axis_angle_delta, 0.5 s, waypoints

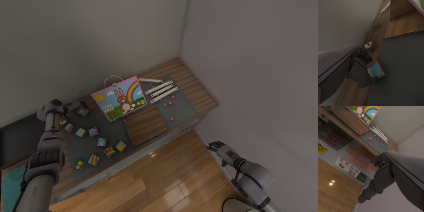R 260 -329 96, 0 0 -100, 86 52 0, 96, tips 15 -12 123, 26 105 124, 5 106 125, -16 106 122, -40 102 103. L 547 561 45, 1 0 -100, -94 34 0, 46, tips 15 -16 124, 23 -77 125, 5 -77 125, -11 -40 64, -27 -38 57. Base. Head 1 64. Camera 221 1 832, 43 1 -90, 2 -100 0

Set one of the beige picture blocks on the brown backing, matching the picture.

right position: 0.0 0.0 0.0; thumb: 0.0 0.0 0.0; ring: 0.0 0.0 0.0; little: 0.0 0.0 0.0
left position: -5.1 -7.0 7.1; rotation: 0.01 -0.02 -1.00 5.6; gripper: 3.1; thumb: 0.1 -1.7 -0.3; index: -0.1 1.0 -0.1; middle: 0.0 0.9 -0.2; ring: 0.0 0.0 -0.5; little: 0.0 0.0 -0.3
base: 0.0 0.0 0.0
